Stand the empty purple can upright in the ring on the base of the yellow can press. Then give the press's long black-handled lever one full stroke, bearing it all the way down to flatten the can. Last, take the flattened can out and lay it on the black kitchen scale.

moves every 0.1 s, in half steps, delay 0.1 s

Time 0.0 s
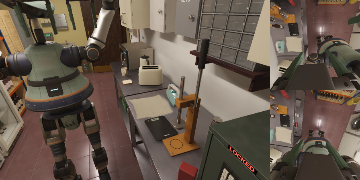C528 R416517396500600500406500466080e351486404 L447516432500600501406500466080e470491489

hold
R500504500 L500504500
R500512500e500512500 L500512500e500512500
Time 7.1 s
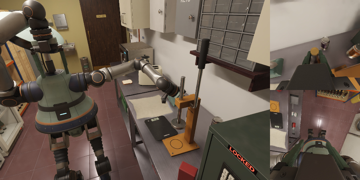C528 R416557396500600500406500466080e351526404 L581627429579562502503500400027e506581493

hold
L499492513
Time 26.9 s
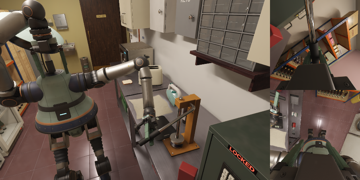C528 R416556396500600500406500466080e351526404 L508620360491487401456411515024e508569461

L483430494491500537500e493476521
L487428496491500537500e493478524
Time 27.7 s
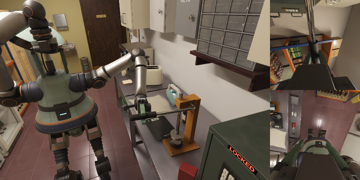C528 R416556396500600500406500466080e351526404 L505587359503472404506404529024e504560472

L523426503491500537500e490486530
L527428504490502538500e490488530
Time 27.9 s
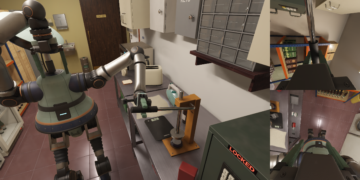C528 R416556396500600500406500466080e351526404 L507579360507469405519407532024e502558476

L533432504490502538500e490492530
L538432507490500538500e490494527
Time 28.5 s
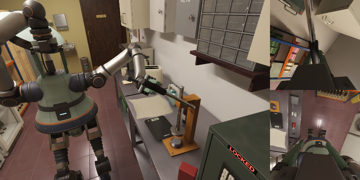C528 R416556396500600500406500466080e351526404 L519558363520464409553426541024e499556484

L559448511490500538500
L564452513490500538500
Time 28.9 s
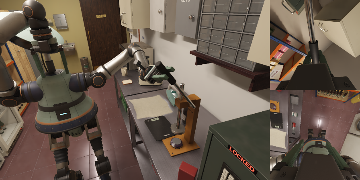C528 R416556396500600500406500466080e351526404 L531547366530464411570445545024e499557488

L571468514491500540500
L574474514490500538500
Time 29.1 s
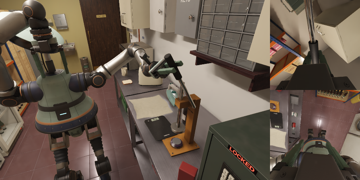C528 R416556396500600500406500466080e351526404 L538543368534466412577457547024e499558489

L578478516489500540500
L578484516490500538500
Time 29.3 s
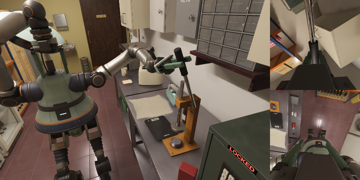C528 R416556396500600500406500466080e351526404 L546540370539467414582470549024e500561489

L575490516490500538500
L574496514491500537521
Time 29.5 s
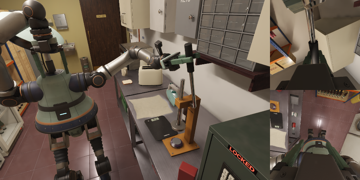C528 R416556396500600500406500466080e351526404 L554538372543470415585482549024e501562488

L561500513491500531500
L544498510494500523500
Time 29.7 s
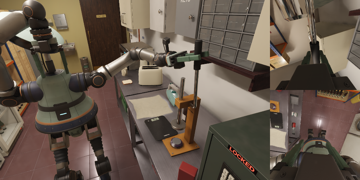C528 R416557396500600500406500466080e351526404 L561539373546473416587494550039e502564487

L523498509496500513500
hold
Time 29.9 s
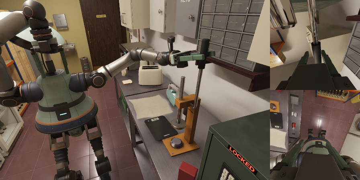C528 R416556396500600500406500466080e351526404 L563539374547474416587499549045e503564487

L504498501
hold
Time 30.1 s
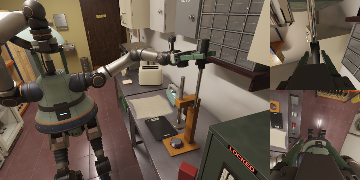C528 R416557396500600500406500466080e351526404 L564539374548474416587499550045e503564487

hold
L486506525500500500535
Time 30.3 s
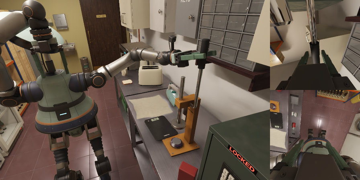C528 R416557396500600500406500466080e351526404 L564538374548474416587499550045e503564487

L470518549501498501500
L457536562503492503500
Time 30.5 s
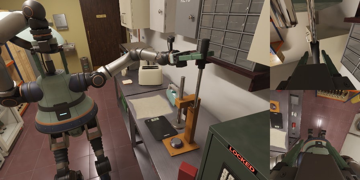C528 R416557396500600500406500466080e351526404 L561540379548474416587500550056e500564493

L453560561504486507500
L456582552507478513500e431422532
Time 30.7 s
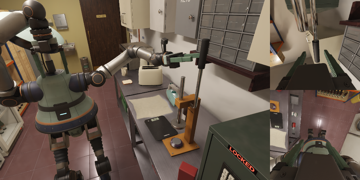C528 R416557396500600500406500466080e351526404 L555546385553476418584501554074e494559500

L459598541510470518500e431406498
L462604532513468521500e451428479
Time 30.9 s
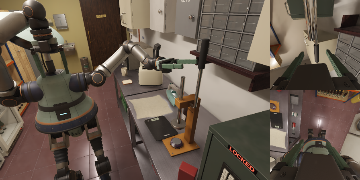C528 R416557396500600500406500466080e351526404 L551556390562482424578504562080e487550500

L466608528514468523500e480466480
L472606523515470524500e510500484
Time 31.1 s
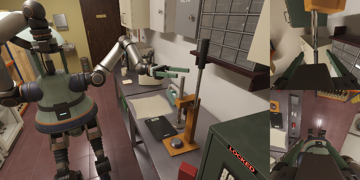C528 R416557396500600500406500466080e351526404 L547567394572491431569507572080e484546498

L475606517514472525500e524510476
L476606510515474527500e526502458
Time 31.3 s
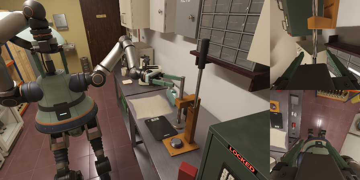C528 R416557396500600500406500466080e351526404 L544578395579501439561509579080e487547496

L476606504518476527500e526496443
L476608501518478527500e531500435
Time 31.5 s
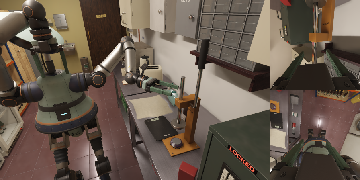C528 R416556396500600500406500466080e351526404 L541590396584513447552510585080e490546490

L477608500517480525500
L480614500517480525500
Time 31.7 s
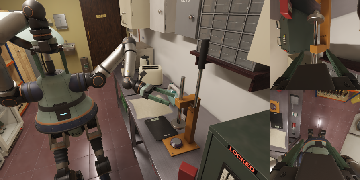C528 R416557396500600500406500466080e351526404 L539601396586524455545509589080e494547483

L482618499517484525500
L487618499515486524500
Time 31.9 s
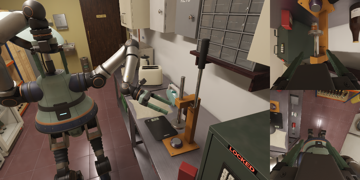C528 R416557396500600500406500466080e351526404 L536614396586535462538507592080e498551475

L489616500515488524500
L490618501514490523500
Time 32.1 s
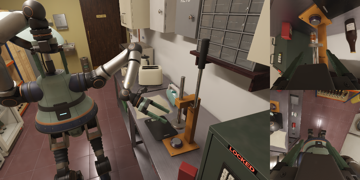C528 R416557396500600500406500466080e351526404 L535627396584545469532505594080e502555468

L492616500514492523500
L493608501513494521500
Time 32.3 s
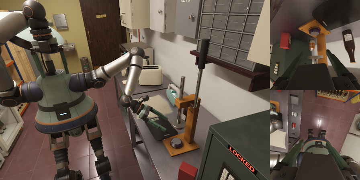C528 R416557396500600500406500466080e351526404 L535640396581553474529502596080e504560461

L494588500510496518500
L494562500506498511500
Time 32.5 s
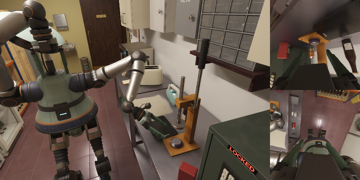C528 R416557396500600500406500466080e351526404 L534650396578559478527501596080e505564457

L497532500503498506500
hold
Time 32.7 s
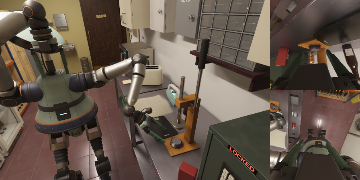C528 R416557396500600500406500466080e351526404 L534654396576561480526500597080e506565455

L500502500
L500500500
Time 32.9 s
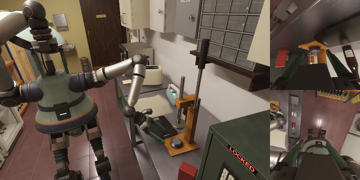C528 R416557396500600500406500466080e351526404 L534654396576561480526500597080e506565454

hold
L504502499
L523512494
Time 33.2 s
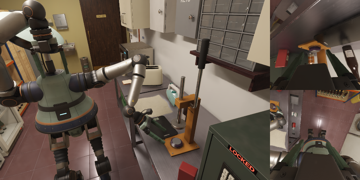C528 R416557396500600500406500466080e351526404 L534654396576561480526500597080e506565454

L544524487
L555530485
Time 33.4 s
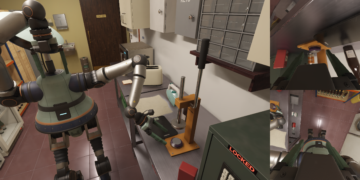C528 R416557396500600500406500466080e351526404 L539657395576561480526500597080e506567453

L557526483500502500495
L551520486
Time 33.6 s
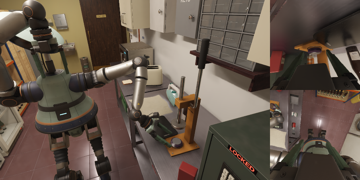C528 R416557396500600500406500466080e351526404 L545659393576561479526500597077e507569452

L541516490499500501495
L523510494499500501495
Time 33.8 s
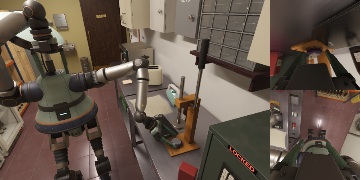C528 R416557396500600500406500466080e351526404 L550661392576562479526500597072e507571452

L507502499500500500495
L500498500500500500495
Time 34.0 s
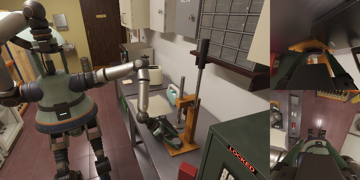C528 R416557396500600500406500466080e351526404 L551662392576562479526500596067e507571451

L500500500500500500495
L500502500500500500495
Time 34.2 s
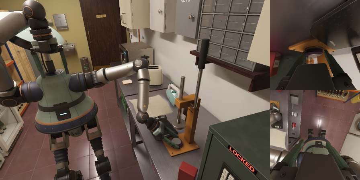C528 R416557396500600500406500466080e351526404 L551662392576562479526500596062e507571451

L500500500500500500495
L499498499500500500495
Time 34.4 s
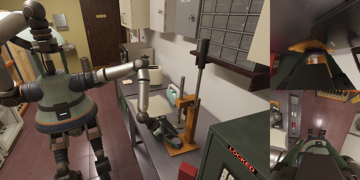C528 R416557396500600500406500466080e351526404 L551662392576562479526500596058e507571451

L500500500500500500495
L500500500
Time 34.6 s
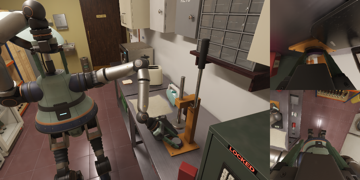C528 R416557396500600500406500466080e351526404 L550662392576562479526500596057e507571451

L499496501500500500495
L487480507500498500504
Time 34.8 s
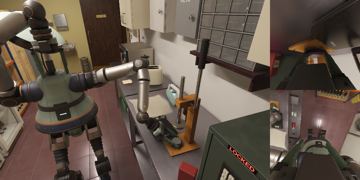C528 R416557396500600500406500466080e351526404 L550661392576562479526500596057e507571452

L479468516500492500500
L477474531501482499500
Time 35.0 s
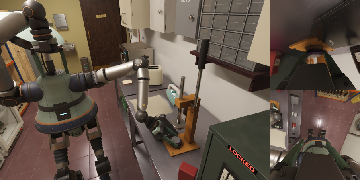C528 R416557396500600500406500466080e351526404 L548658393576562481524501597057e507569453

L482490544503472500500
L483498551501468501500
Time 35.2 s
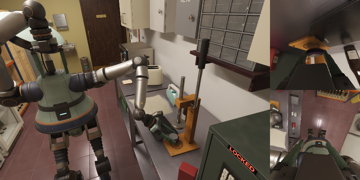C528 R416557396500600500406500466080e351526404 L546657398578562489514500599057e506568453

L480498554500466500500
L476492558500466500500
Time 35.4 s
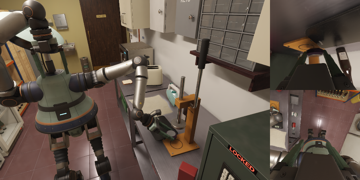C528 R416557396500600500406500466080e351526404 L544656404579562499502500600057e506567453

L473490564500466500500
L473490566500466500500
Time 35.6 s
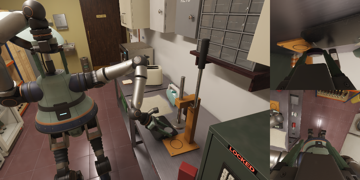C528 R416557396500600500406500466080e351526404 L541655411578562508489500599057e506567454

L474492565501466499500
L477504554501470499500
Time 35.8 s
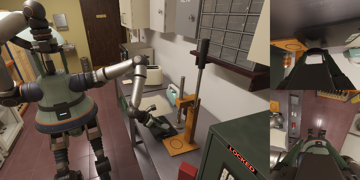C528 R416557396500600500406500466080e351526404 L538654418576562518477500597057e506567455

L482518541500476500500
L490528524
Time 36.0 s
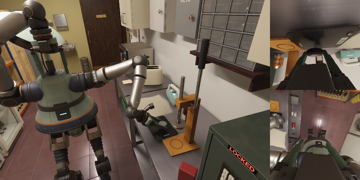C528 R416557396500600500406500466080e351526404 L536656422575562525468500595057e507568454

L497532508500496500523
L500522500
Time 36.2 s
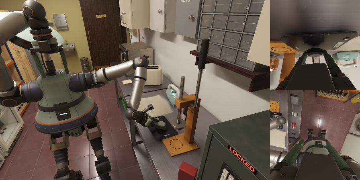C528 R416557396500600500406500466080e351526404 L535660424574562527466500594062e507570452

hold
hold
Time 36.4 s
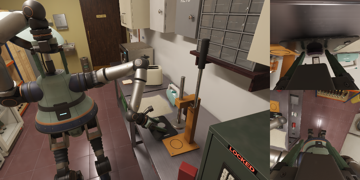C528 R416557396500600500406500466080e351526404 L535661423574561527466500594080e507570452

hold
hold
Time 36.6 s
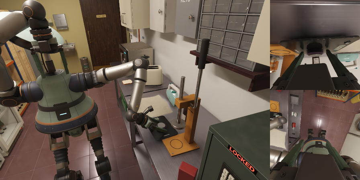C528 R416557396500600500406500466080e351526404 L535660423574562527466500594080e507570452

L496478499
L487454496
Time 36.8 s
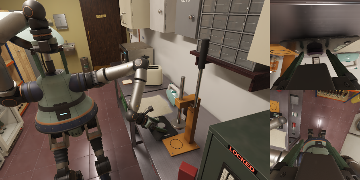C528 R416557396500600500406500466080e351526404 L535659423574562527466500594080e507569453

L477438491
L470428490
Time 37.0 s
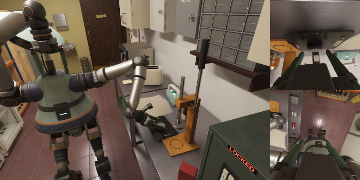C528 R416557396500600500406500466080e351526404 L533652422574562526466500594080e506566455

L466424489
L465428487
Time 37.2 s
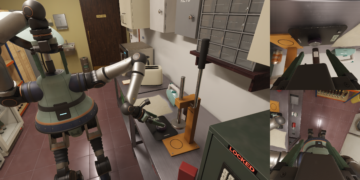C528 R416557396500600500406500466080e351526404 L529644421574562526466500594080e504562457

L470442490
L480462494
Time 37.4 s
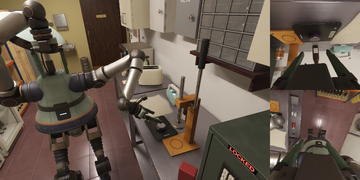C528 R416557396500600500406500466080e351526404 L525637420574562526466500594080e503558457

L492482497
hold
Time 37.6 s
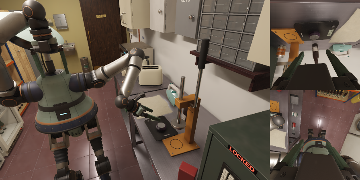C528 R416557396500600500406500466080e351526404 L524635419574562526466500594080e502557457

hold
hold
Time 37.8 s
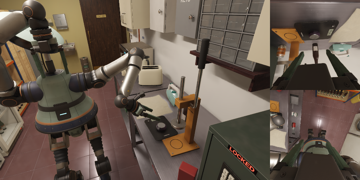C528 R416557396500600500406500466080e351526404 L524635419574562527466500594080e502557457

hold
hold
